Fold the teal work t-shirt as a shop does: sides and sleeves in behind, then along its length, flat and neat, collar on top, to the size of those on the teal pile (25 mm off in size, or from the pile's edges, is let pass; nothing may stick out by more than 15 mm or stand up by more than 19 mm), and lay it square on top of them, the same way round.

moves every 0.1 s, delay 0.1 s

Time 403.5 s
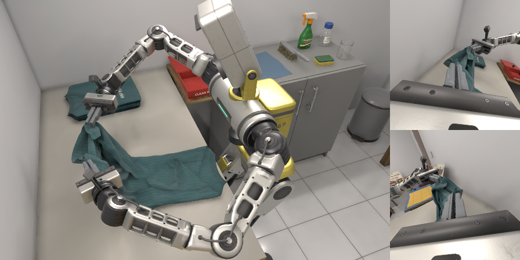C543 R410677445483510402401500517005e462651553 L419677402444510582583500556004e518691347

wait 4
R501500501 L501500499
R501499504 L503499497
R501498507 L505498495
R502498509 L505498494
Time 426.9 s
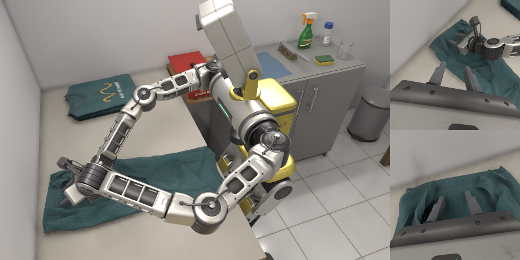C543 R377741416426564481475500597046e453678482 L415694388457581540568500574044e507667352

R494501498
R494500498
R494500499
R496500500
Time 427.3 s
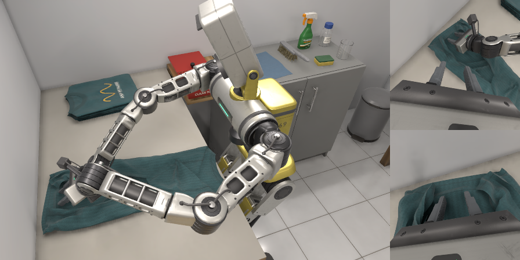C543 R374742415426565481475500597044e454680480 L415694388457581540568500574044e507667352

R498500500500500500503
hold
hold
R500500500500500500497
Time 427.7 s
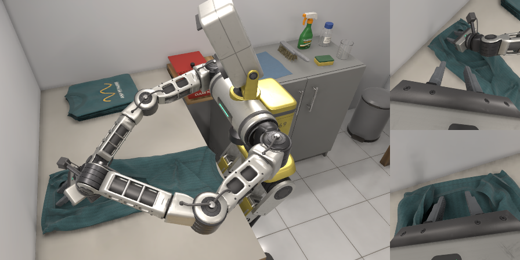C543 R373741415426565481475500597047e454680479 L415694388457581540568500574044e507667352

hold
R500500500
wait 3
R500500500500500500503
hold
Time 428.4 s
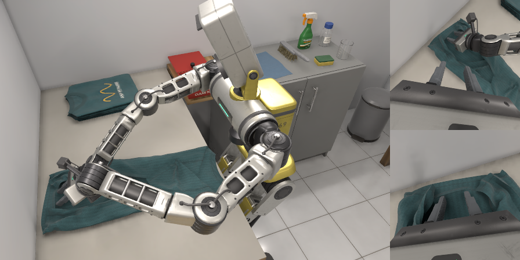C543 R373741415426565481475500597044e454680479 L415694388457581540568500574044e507667352

R500500500500500500497
hold
R498500499
R495500499
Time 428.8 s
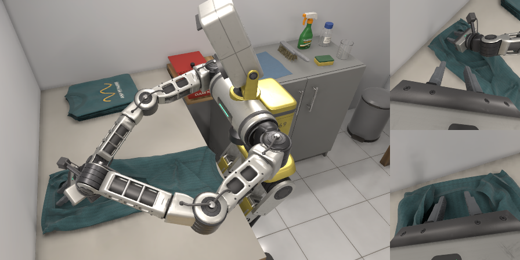C543 R373741415426565481475500597044e455680479 L415694388457581540568500574044e507667352

R494500498
R493500498
R494500498
R495500499500500501503
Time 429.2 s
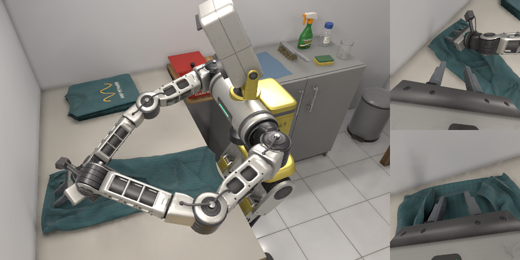C543 R371741414426565481475500597044e457683475 L415694388457581540568500574044e507667352

R497500499
hold
R499500500500500500497
hold
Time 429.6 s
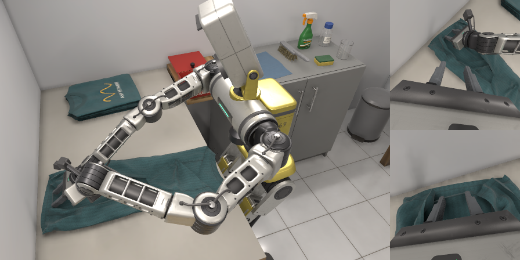C543 R369741414426564481475500597046e458684474 L415694388457581540568500574044e507667352

hold
hold
hold
R500500500500500500494
hold
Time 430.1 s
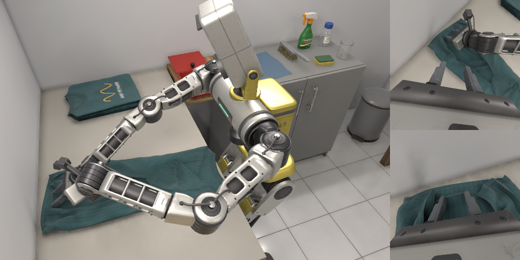C543 R369741414426564481475500597038e458684474 L415694388457581540568500574044e507667352

hold
hold
R500501500500500500493
hold
hold
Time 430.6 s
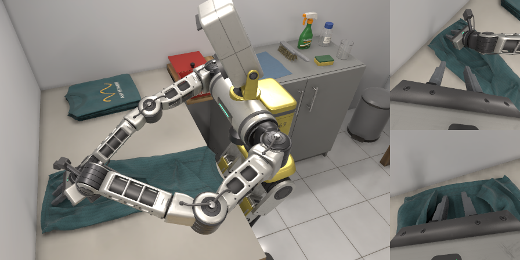C543 R369741414426564481475500597031e458684473 L415694388457581540568500574044e507667352

R500500500
R500500500500500500493
hold
hold
hold
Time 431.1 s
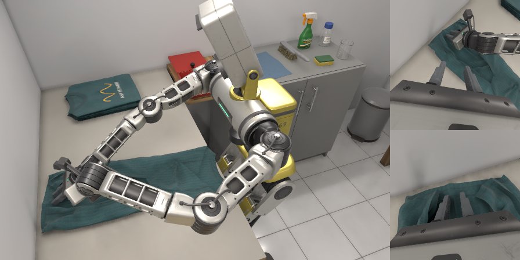C543 R369741414426564481475500597024e458684474 L415694388457581540568500574044e507667352

R500500500500500500494
hold
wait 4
R500498500500500500515
R500496500500500500516
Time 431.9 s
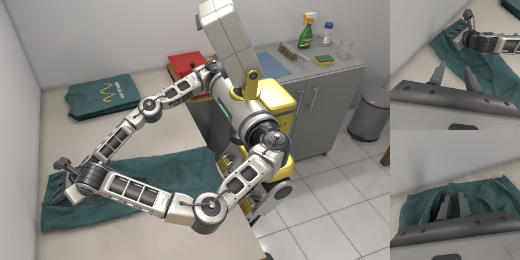C543 R369741414426564481475500597018e458684474 L415694388457581540568500574044e507667352

R500493501
R501489503500500500503
R503482507500498500500
R505477511500496500503
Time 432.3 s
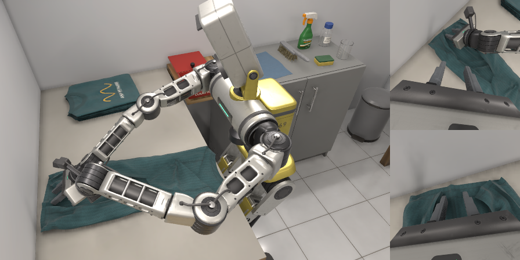C543 R370737415426564481474500597037e454678480 L415694388457581540568500574044e507667352

R506476517500495500500
R507479521500494499500
R506484524500493499500e490475537
R504489524500492500500
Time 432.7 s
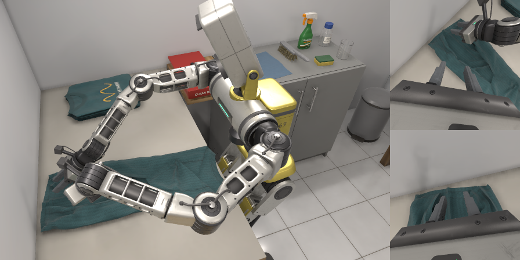C543 R373727423428564475467500594040e448666496 L415694388457581540568500574044e507667352

R502494519500494500500
R501499513500496499500
hold
R500500501
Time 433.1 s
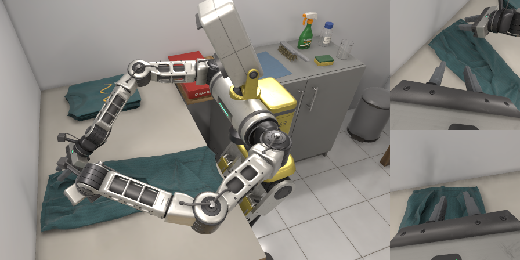C543 R374725431430564469459500591040e447663505 L415694388457581540568500574044e507667352

hold
R500500500
R499500500500499500500
R496502497500498500500
R492506495500497500500
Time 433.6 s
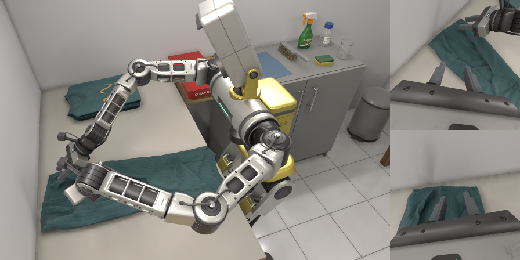C543 R373725430431564468458500591040e447663504 L415694388457581540568500574044e507667352

R489514492500495500500
R487520492500494500500
R491526494500496500500
R496527497
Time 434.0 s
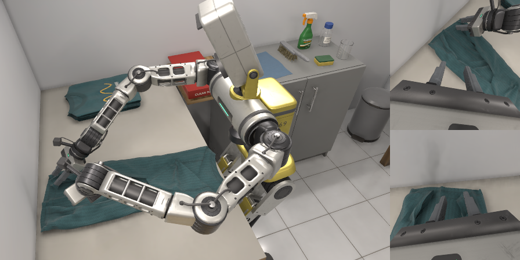C543 R368732427433565463452500588040e448671499 L415694388457581540568500574044e507667352

R499522499
R500514500500500501493
R500507501
R499502503500500500492
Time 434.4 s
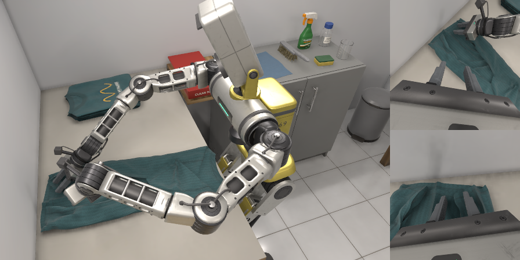C543 R368741427433564463451500587033e448676497 L415694388457581540568500574044e507667352

R498500504
R497500504500500500490
R497500504500500500492
R498500504500500500492
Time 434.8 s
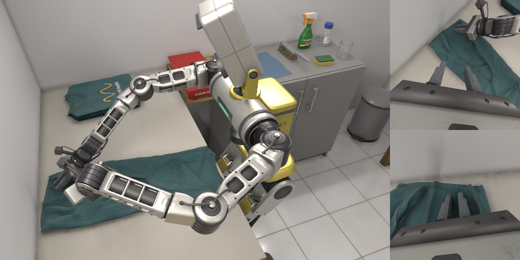C543 R367741428433564463451500587015e448676498 L415694388457581540568500574044e507667352

R498500504500500500491
R498500504500500500495
R498500504
R498500503
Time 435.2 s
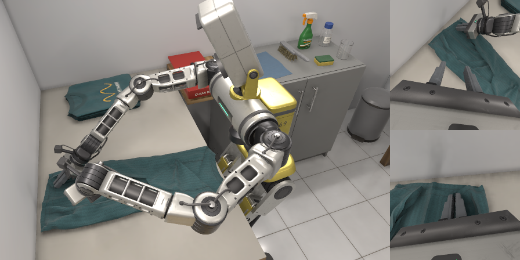C543 R366741430433564463451500587002e448676499 L415694388457581540568500574044e507667352

R498500502
R499501502
hold
hold
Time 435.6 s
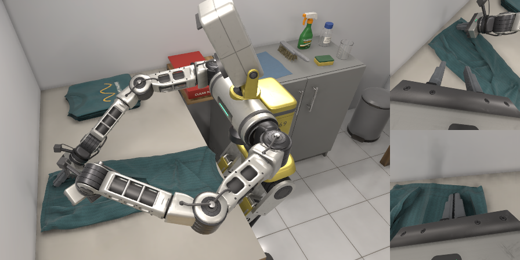C543 R365741431433564463451500587002e448676499 L415694388457581540568500574044e507667352

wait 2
R500500500
R500498500 L498500500500499500500
R500496500 L496501500500498501500
R500493501499499500500 L494502500501495502500
R501490502499498501500 L491504500503492503500
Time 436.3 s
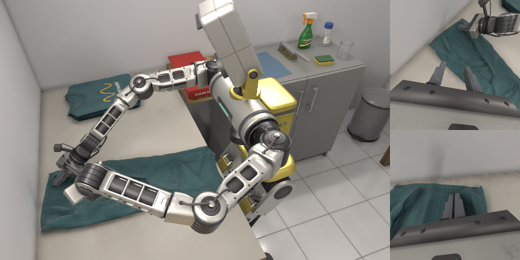C543 R366740431433564463451500587002e448675500 L413694388455580539566500575044e507667352

R501486504499498501500e498487511 L486505502503490504500
R501483507499498502500e497486514 L482508503503488505500
R501482509499497502500e498485517 L478511505504486506500
R502482512499496502500 L475513507504484507500
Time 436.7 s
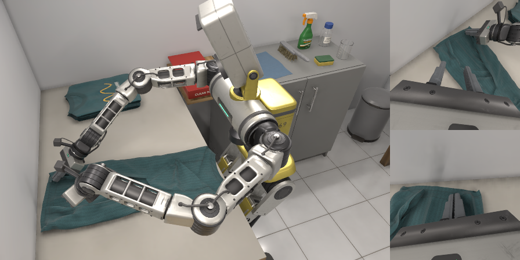C543 R366733433433562459448500586002e447669506 L407697389444575535552500585044e506670353

R502482513498496502500 L473516509503484508500
R502484515498496502500 L472519511503484508497
R502486516498496502500 L472521511503485508497
R503487517498495502500 L472523512502486508500
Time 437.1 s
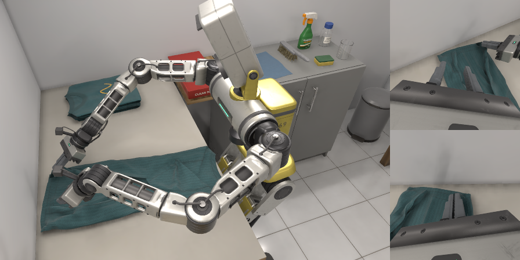C543 R367726440433559454443500582002e447665517 L395705393429566523530500595041e501675359

R502488518499495502500 L474524513501487507500
R502491519499496502500 L476525513501489506500
R503492518498496502500 L478525511501491505500
R503494517498496502500 L481525510500492504500
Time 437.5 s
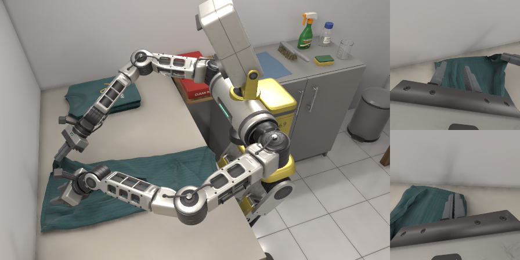C543 R368721448435555448438500579002e449662527 L383716399420558511513500599041e495681370

R502496514499497501500 L486521508500494503500
R502498511500497501500 L490517506500496502500
R502498507 L494511503
R501499504500499500500 L497507502499499501500
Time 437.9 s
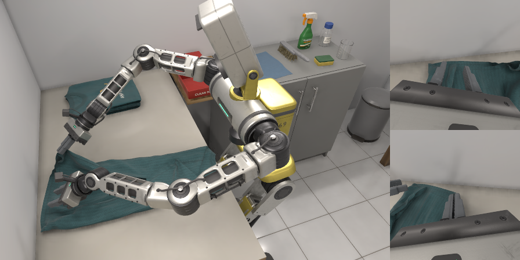C543 R369719453436553445434500576002e450661532 L378724402417555505505499600041e492685378

R500500502
hold
hold
hold
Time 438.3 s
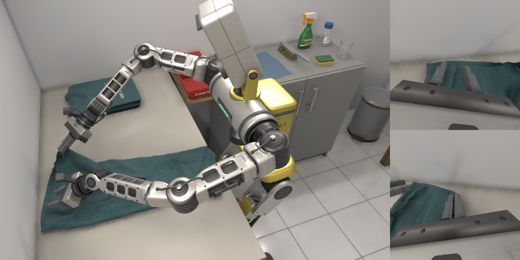C543 R369719454436553444434500575002e450660532 L377725403416555504505500600041e491686379

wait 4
L497503501500500501497
L494508502500501503496
L489514504501501504500
L486519504501501505500
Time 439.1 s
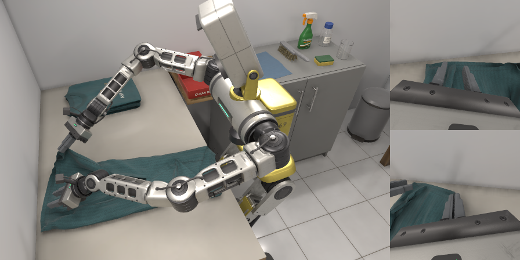C543 R369719454436553444434500575002e450660532 L375728403415552504506500600037e490688383

L486522504500501505500
L489522502500501505500
L494515501e496505537
L499511499e498503528
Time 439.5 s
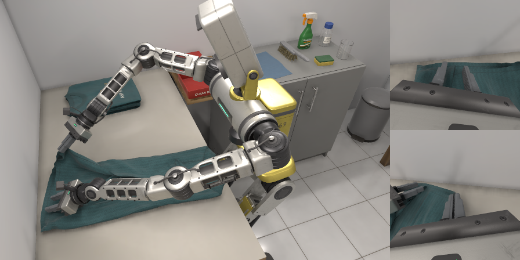C543 R369719454436553444434500575002e450660532 L370737405411546506507500600037e488692399

L501507499e499501515
hold
L500500499499500501500
L500499500500500501490
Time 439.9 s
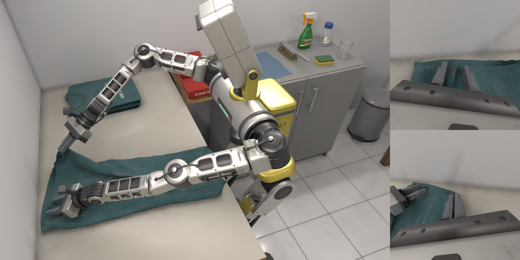C543 R369719454436553444434500575002e450660532 L370739404411546506507500600037e488692403

hold
hold
L500500500
L500500500500500500491
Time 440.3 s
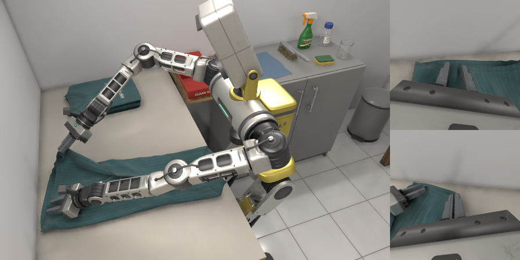C543 R369719454436553444434500575002e450660532 L370739404411545506507500600027e488692402

hold
L500500500500500500491
hold
L500500500500500500495
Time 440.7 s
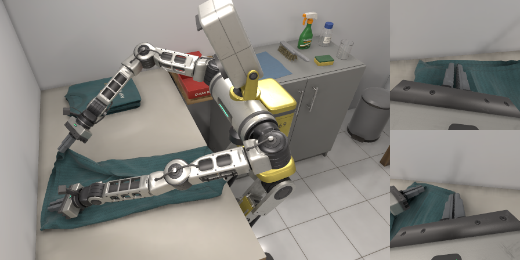C543 R369719454436553444434500575002e450660532 L370739404411545506507500600008e488692402

hold
hold
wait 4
L500495500e500499488
L501491500e501498474
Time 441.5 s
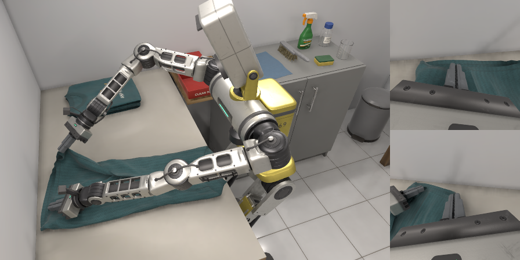C543 R369719454436553444434500575002e450660532 L370738405411545506507500600002e488692400

L503490499e503498469
L505489500
L504487500
Re500506503 L502491499
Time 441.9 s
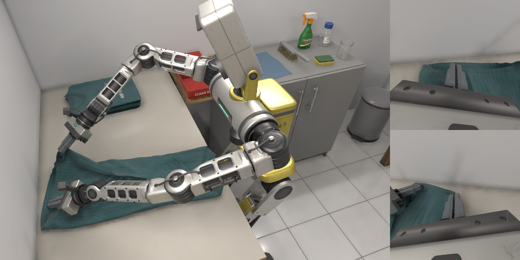C543 R369719454436553444434500575002e450660532 L372733404411545506507500600002e490691389

Re501512507
R500501500e501515507 L500500500
Re501518507
Re502520508 Le501500500
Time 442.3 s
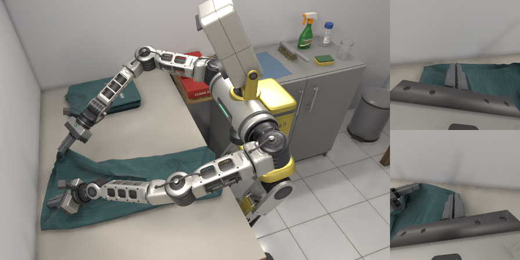C543 R369719454436553444434500575002e451666535 L372733404411545506507500600002e490691388

Re503520507
Re504520507
Re503520504
Re504520504
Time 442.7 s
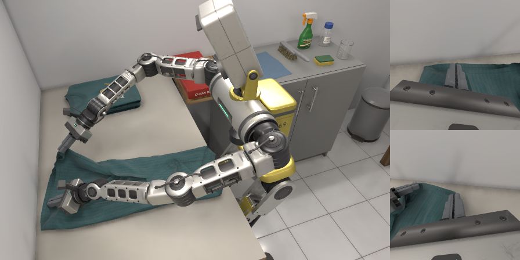C543 R369719454436553444434500575002e452675537 L372732404411545506507500600002e490691388

Re504521502
R500500500e504520501
Re505521500
Re504521498
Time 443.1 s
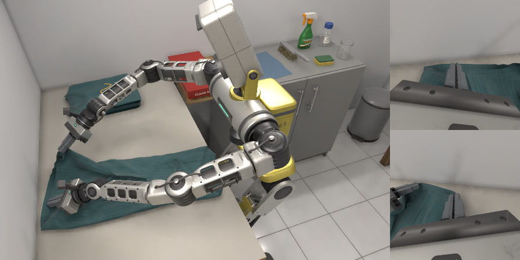C543 R369719454436553444434500575002e453685537 L372732404411545506507500600002e490691388

Re505521497
Re505520496
Re506521495
Re506522493
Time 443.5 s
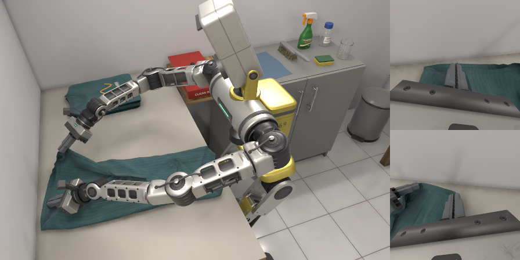C543 R369719454436553444434500575002e455694535 L372732404411545506507500600002e490691388

Re506521491
R501499501499500501500e506518494 L501498499
R504497505498499502500e507511504 L504492496
R507494509497497503500e507504513 L508485491500501501500
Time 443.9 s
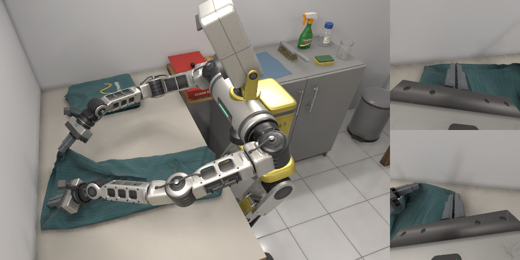C543 R370719455436552443434500575002e458701534 L373731403411545506507500600002e490691385

R510490511497496503500 L511482488500503502500
R512489511497495503500 L514483485500503502500
R514488511497494503500 L517481483500504502500
R516485512496494504500 L520480480500505503500
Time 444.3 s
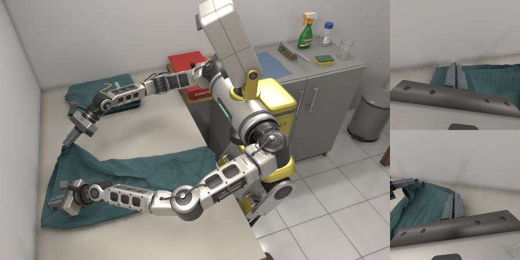C543 R375714460438546436429500570002e462701543 L379723397410542510511500599002e496689370

R518483512496494504500 L523480479501506504500
R519483512496494504500 L525480479501507504500
R519482512496494503500 L526481480501508503500e524480466
R520482511496493503500 L527481481501508503500e527475468
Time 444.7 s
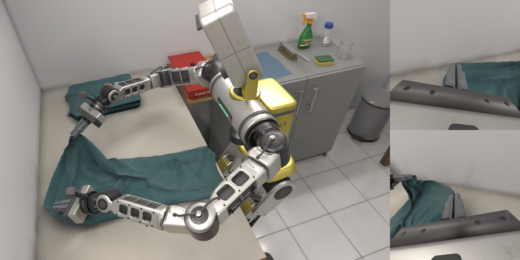C543 R384706465441538429423500563002e468698553 L389714388409537520521500598002e507684354

R520482510495493503500 L528480483501508504500e526473472
R520483510496494503500 L529480486501509504500e525464476
R519482510496494503500 L530480488501509504500
R520482510496494502500 L531479488501509504500e519444489
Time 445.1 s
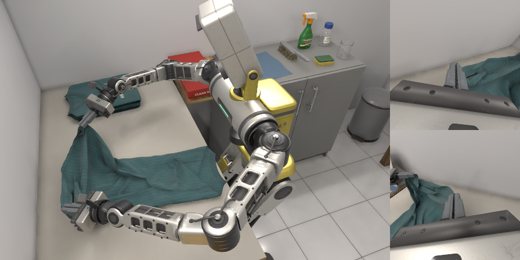C543 R392698470447531421417500556002e473695562 L402705381410531532533500594002e518669343

R520481509496495502500 L532478489502509504500
R520482509496495502500 L532478491502509503500
R520482509496494502500 L532479494502510503500e524474494
R520482509497494502500 L533477497502510503500e528484492
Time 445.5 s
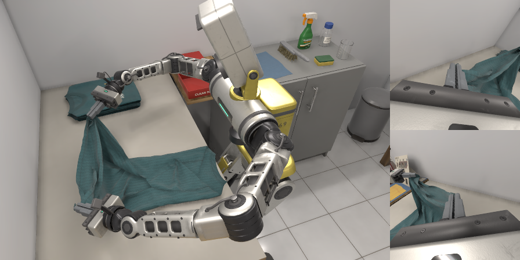C543 R401690474452524415413500549002e480690569 L416695376414524544546500589002e528651340

R521482509497495502500 L533477499502510503500e529489492
R521482509496495502500 L532476501501510504500e527489494
R520483508496495501500 L530477503501509504500e526488496
R519484507497495501500 L528478504502508503500e524491497
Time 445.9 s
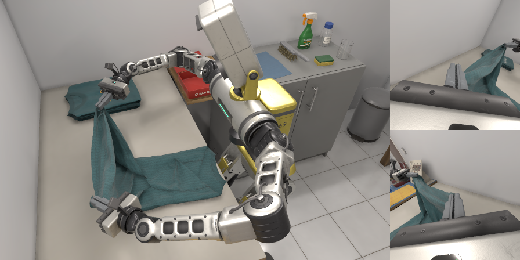C543 R410682478458518411410500543002e486684575 L431685376420519556557500582002e541647337

R517486506498496501500 L525480504502507502500e522496497
R514488505498497501500 L521483504501506502500e519499497
R511490504498497501500 L516487504501505501500e514499498
R509493503 L512490503501504501500
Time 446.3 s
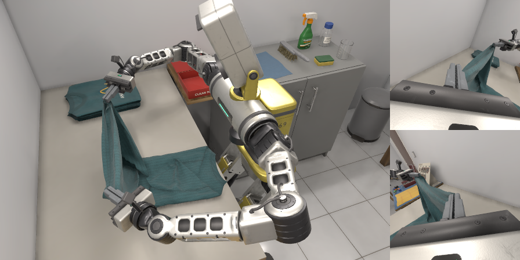C543 R417677480462515409408500538002e491681578 L440677378425515564565500576002e550646336

R505496502499499500500 L508493502
R503497501 L504496501500502500500
L501498500500501500500
hold
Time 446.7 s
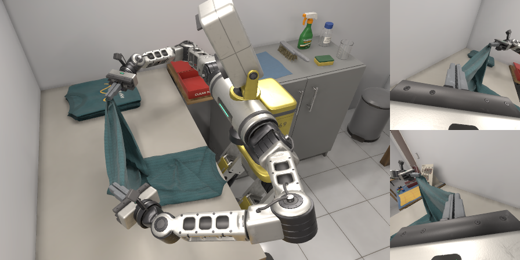C543 R419675481463514408407500537002e492681578 L443675379426514566567500575002e552645336

hold
hold
hold
hold
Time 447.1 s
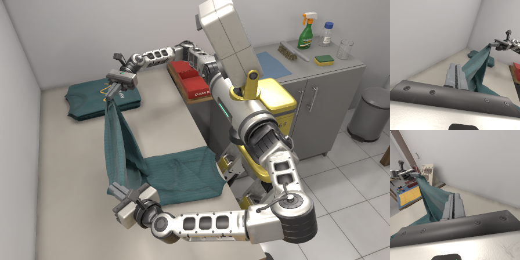C543 R419675481463514408407500537002e492681578 L443675379426514566566500575002e552645336

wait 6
R500500501
R497498504 L499498495
R494496507e499498500 L498496490
R492495507e497498499 L497496489
